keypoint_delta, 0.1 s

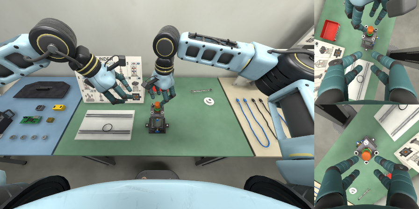R 14 360 293, -6 100 -6, -70 0 71, 34, tips 19 -25 131, 19 25 131, -19 25 131, -19 -25 131. L -118 305 262, 41 91 11, 26 0 -97, 19, tips 19 17 131, 19 -18 131, -19 -17 131, -19 17 131. Base. Head 0 54. Camera 616, 0 81 58, 100 0 0

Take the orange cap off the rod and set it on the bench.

R500509500497501504503501497t500500500i500500500m500500500r500500500 L500500500501500495499500504t500500500i500500500m500499500r500501500 B500500500
